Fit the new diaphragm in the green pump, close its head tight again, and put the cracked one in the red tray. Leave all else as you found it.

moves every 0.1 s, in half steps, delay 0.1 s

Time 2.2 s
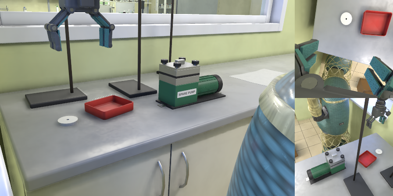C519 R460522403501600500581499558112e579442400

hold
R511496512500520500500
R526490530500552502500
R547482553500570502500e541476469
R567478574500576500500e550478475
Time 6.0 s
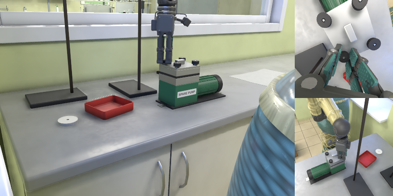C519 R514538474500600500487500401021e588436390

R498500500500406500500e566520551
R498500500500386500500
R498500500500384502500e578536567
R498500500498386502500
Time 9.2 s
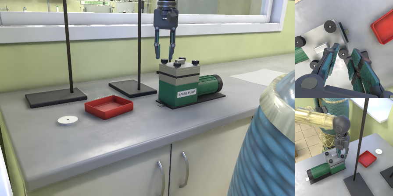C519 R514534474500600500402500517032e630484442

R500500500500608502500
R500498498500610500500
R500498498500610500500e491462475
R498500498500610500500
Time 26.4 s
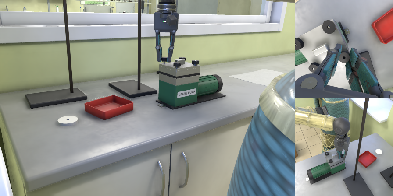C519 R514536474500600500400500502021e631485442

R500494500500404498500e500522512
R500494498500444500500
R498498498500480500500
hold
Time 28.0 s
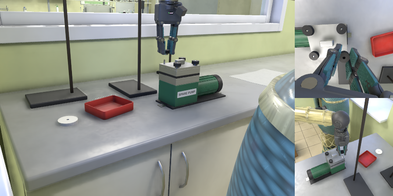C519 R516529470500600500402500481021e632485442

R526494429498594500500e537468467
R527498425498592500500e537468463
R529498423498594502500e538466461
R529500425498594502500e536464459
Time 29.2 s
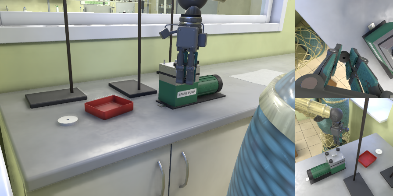C519 R529548435500600500542500591021e646464419

R500594498500592500500e456470486
R500592498500550500500e461490507
R500578500
R500554500500502502500
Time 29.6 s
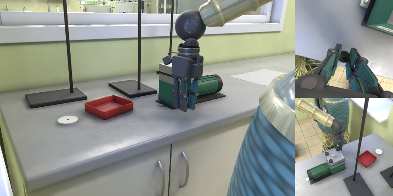C519 R529568435501600500582499557021e637458417

R498530498
R499512496
hold
R500500500
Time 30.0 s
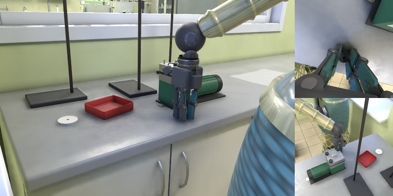C519 R529574435500600500582500557021e634459420

hold
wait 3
R500500502
hold
hold
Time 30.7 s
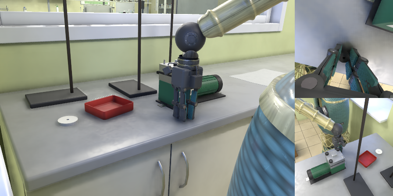C519 R529574435500600500582500557021e634459420

hold
R498500498500500500513
hold
hold
R500500500
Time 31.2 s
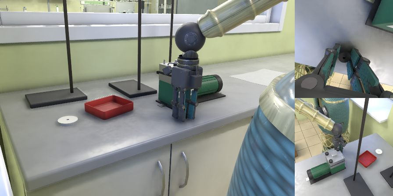C519 R529575435500600500582500557035e634459420

R500490500
R500462500e516496490
R500430500500512500500e522484475
R500404500500540498500e517462450
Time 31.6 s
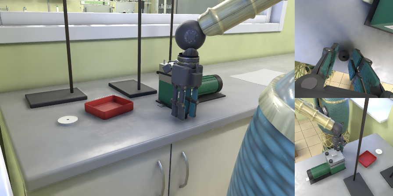C519 R529571435500600500582500557034e636459419

R500388500500568498500e506444426
R500382502500590498500e496432409
R501382508500602500500e485430401
R505394523498602500500e492454426
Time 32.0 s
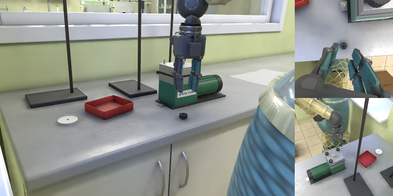C519 R530548435500600500599500514034e638448404

R513410540498600500500e510488471
R524446574500602500500e505500497
R532482603500604498500e477490495
R535500614498606498500e453480487
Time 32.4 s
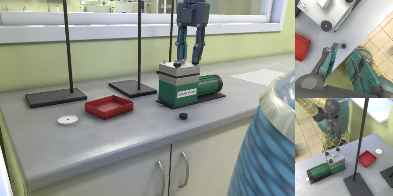C519 R532529444499600500581500441034e638442394

R533508612500608498500e439476486
R531524595502610498500e427476486
R523540570502598498500e429480488
R511538536502556498500e452490495
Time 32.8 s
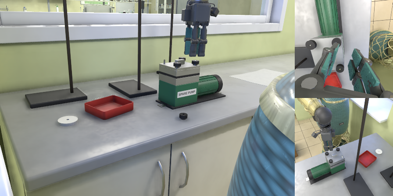C519 R539530467500600499513499401034e626438392

R505532511502518500500
R502524500502502500500
R502518500500500500466
hold
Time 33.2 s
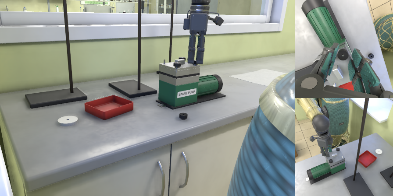C519 R541537472500600500487500401034e620437392

hold
R499500494
hold
R499500494500500498500
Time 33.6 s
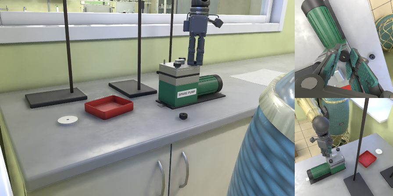C519 R541538472500600500487500401022e620437392

hold
hold
R499500496500454500500e537520527
R498500498500406500500
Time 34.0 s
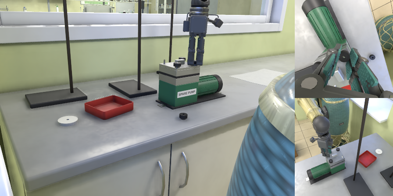C519 R541538472500600500488500401022e620437392

R496500499498388502500e576552563
R496500499498386502500e576560565
R496498499498384502500e570562564
R496498499498386502500e560562561
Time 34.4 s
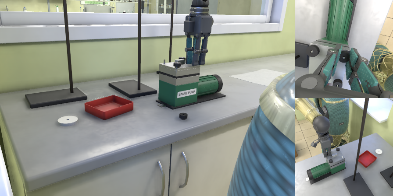C519 R542538472501600501559500419021e634446403

R494498499498384502500e553564558
R494498499500384502500e545564555
R494498499500384502500
R494498499500386500500e532558545
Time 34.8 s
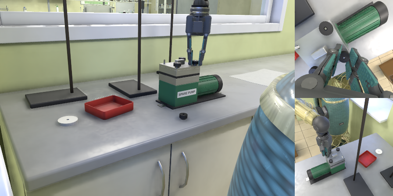C519 R542538472501600500600499491021e645459415

R494498499500386500500
R494498499500386500500e525556540
R494498499500388500500
R494498499500390502500e518548533
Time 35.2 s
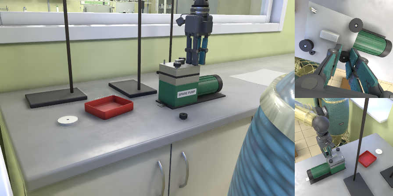C519 R542538472501600500573499568021e651470423

R494498499500390502500
R494498499500390502500e512542528
R494498499500390502500
R494496499500390502500e509540523
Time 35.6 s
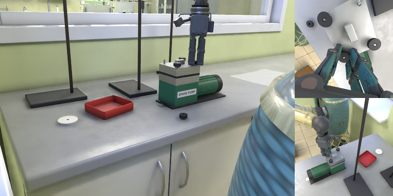C519 R542538472501600500501500600021e654479429

R494496499500390500500
R494496499500390500500e505536521
R496496499500390502500
R496496499500390502500
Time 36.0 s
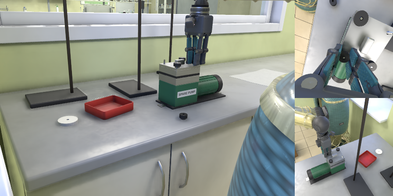C519 R542538472501600500428501570021e656487434

R496496499502392500500e504528517
R496496497502392500500
R496496497500410500511
R496496497500452500500
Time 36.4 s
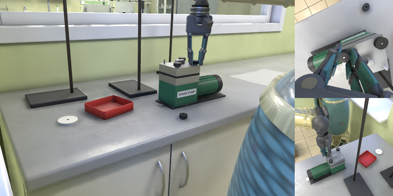C519 R542538472501600500400501497021e657493437

hold
R500500500
R500494500500514502500
R498478500500542502500e499490494
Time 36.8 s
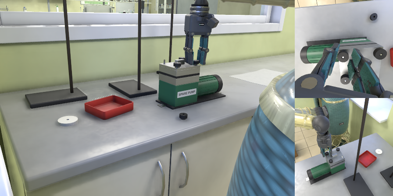C519 R541538472501600500403500476032e656494438

R498472498500570500500e495480489
R498484498500592500500e496474487
R498496500500604500500e496472485
R500500500500606500500
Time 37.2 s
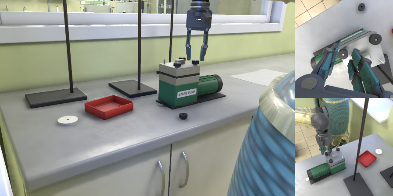C519 R541534472500600500403500523032e656490435

R500498500498606500500
R498496498500606502500e495470481
R498498498500606500500
R498500500500608500500
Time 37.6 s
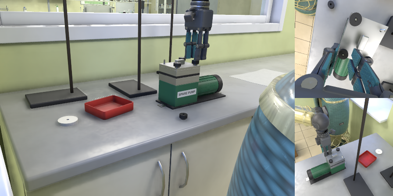C519 R541534472500600500448500586032e655483432

R498500500500608500500e493464479
R498498498500610502500
R500500500500612502500e489462474
R500500498498612500500
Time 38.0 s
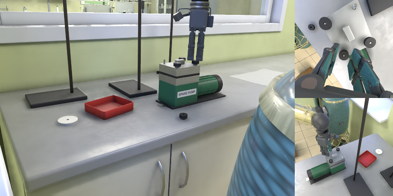C519 R541534472500600500527500596032e653475427

R498498498498610500500e480454467
R498498498500612500500
R500498500500612500500e475450462
R498498500500614500500
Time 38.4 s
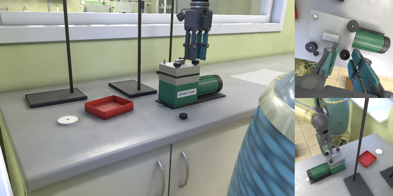C519 R541534472500600500590500544032e649465419

R498500500500616500500e464446455
R498500498500618500500
R500498498500618500500e453442447
R500498498500616500500
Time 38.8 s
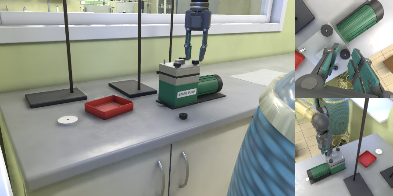C519 R541534472500600500592500460032e641453409

R500500498500616500500e439446443
R500506500500606500500
R500520500500590500500e443464462
R500526500500562500468e457478478
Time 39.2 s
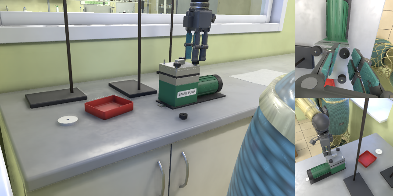C519 R541534472500600500531500405032e629442397

R500516500500528500500e479492491
Re496498497
hold
R498500498500472500500
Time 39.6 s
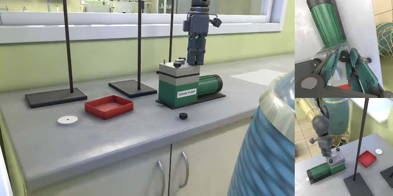C519 R541538472500600500502500400022e623439394

R498500498500424500500e551534539
R496500497500392500500e571552558
R496500499500382502500
R496500499500378502500e570564564
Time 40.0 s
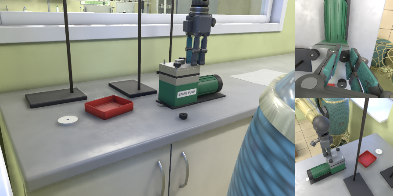C519 R541538472501600500547500412021e631444401

R496498499500378502500e564568563
R496498499500380502500e555566558
R496498501500382502500
R494498501500382502500e538562550
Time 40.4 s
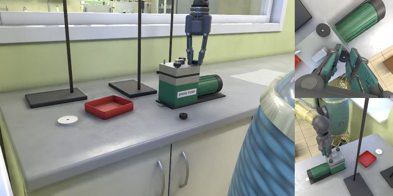C519 R542538472501600500598499481021e644457413

R494498501500384502500
R494498501500384502500e528558542
R494498501502388502500
R494498501502390502500e522550533
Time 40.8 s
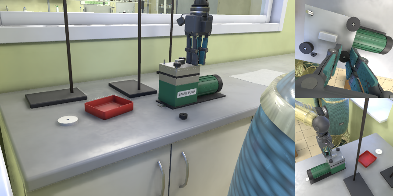C519 R542538472501600499578499562021e650469422

R494498501502390502500
R494498499500390502500e516546528
R494498499500390502500
R494498499500390502500e511540524
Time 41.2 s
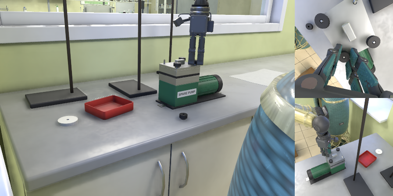C519 R542538472501600500508500600021e654478429

R494498499500390502500
R494498499500388502500e509538521
R494496499500390502500
R494496497500392502500e506532517
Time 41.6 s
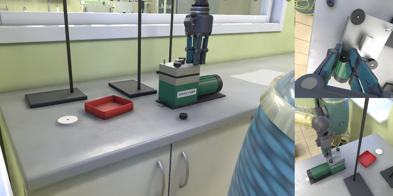C519 R542538472501600500433501574021e656486433

R496496497500394500500
R496496497500396500500e504530517
R496496497500398500500
R496496497500432500500
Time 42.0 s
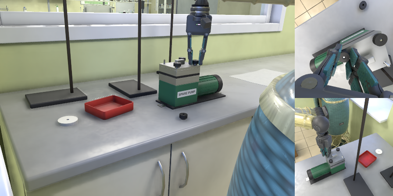C519 R542538472501600500400501505021e657492437

hold
hold
hold
R498496498500498500511
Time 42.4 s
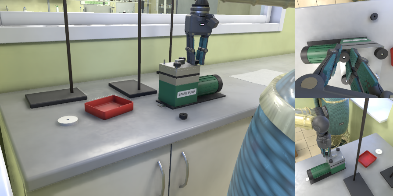C519 R542538472501600500403500476021e657494438

hold
hold
hold
R500492500500514500500
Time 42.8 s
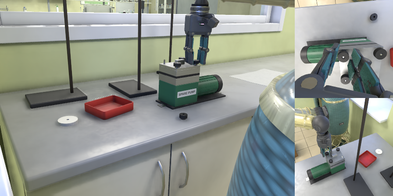C519 R541538472501600500403500475032e657494438

R500478500500544502500
R498472500500572502500e498478488
R498484498500592500500e496476487
R498496500500602500500e496474485
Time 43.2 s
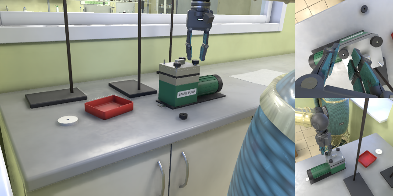C519 R541534472500600500401500514032e656491436

R500500500500604500500
R500498498500606500500
R498498498500606500500e494470483
R498500500498606500500
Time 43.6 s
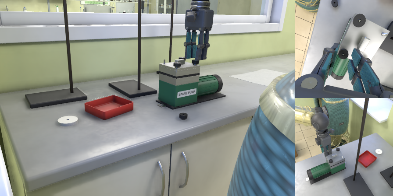C519 R541534472500600500440500580032e655484432

R498500500498608502500
R498498498500608500500e491464477
R498498498500610500500
R498500500500610500500e487460474
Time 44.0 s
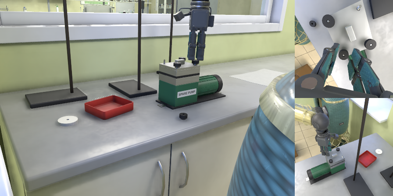C519 R541534472500600500517500599032e654477428

R498500500500610500500
R500498498500610500500e482454467
R500498498500612500500
R498498498500616500500e475450460
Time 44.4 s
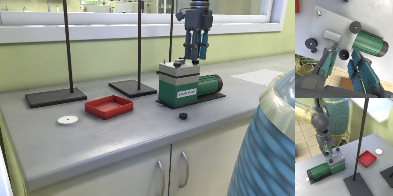C519 R541534472500600500584500554032e650468421

R498498500500616500500
R498500500500616500500e464444455
R500500498500616500500
R500498498500616500500e453444447
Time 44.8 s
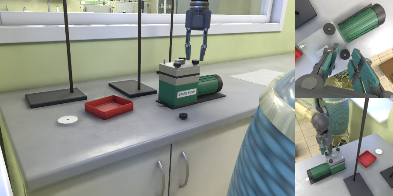C519 R541534472500600500595500470032e644456412

R498498498500616500500
R498500500500616500500e439444443
R500506500500604500500
R500522500500590500500e443464460
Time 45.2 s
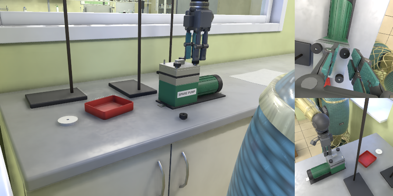C519 R541534472500600500539500408032e632444400

R500526500500562500468e457480476
R500514500500528500500e481492489
hold
hold
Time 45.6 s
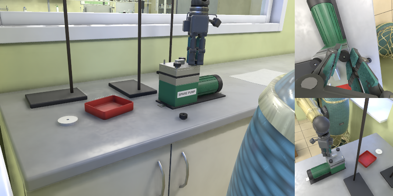C519 R541538472500600500502500400023e623439394

hold
hold
R500498498500472500500
R498498498500426500500e551532539
R500498500502392500500
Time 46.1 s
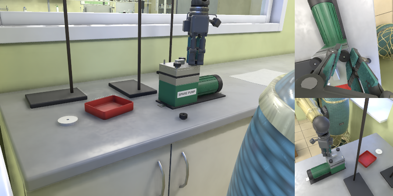C519 R541538472500600500510500401023e624439395

R500498500500380502500e574558563
R498498502500378502500e572566564
R498498502500378502500e562566561
R498498502502380502500e553564556
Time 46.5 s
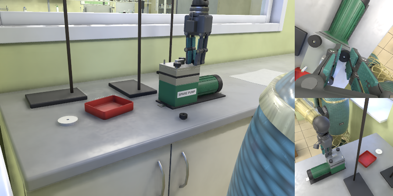C519 R541538472501600499581499441022e638451408

R495498503502384502500e545562551
R495498503502384502500
R495496503502384502500e532558543
R495496503502386502500
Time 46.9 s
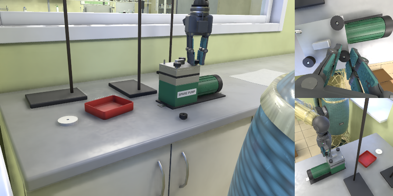C519 R542538472501600499597499524022e648463418

R494496503502388502500e523552538
R494496503502388502500
R494496503502388502500e518548531
R494496501502390502500
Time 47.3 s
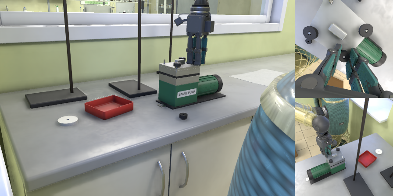C519 R542538472501600500547500588022e653474426

R492496501500390502500e513542526
R492496501500388502500e511542526
R492496499500390502500e509538521
R494496499500390502500e507534519
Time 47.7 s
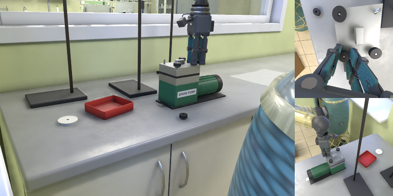C519 R542538472501600500468501595022e655482431

R494496497500390502500
R494496497500394502500e505532519
R494496497500394502500
R496496497500394500500
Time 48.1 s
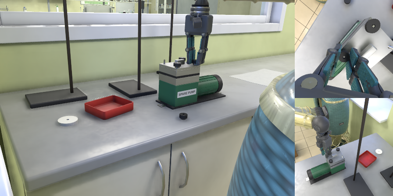C519 R542538472501600500410501543022e656489435

R497496495500398500510e502528514
R497496495500434500500
R499496496500474500500
R498494498
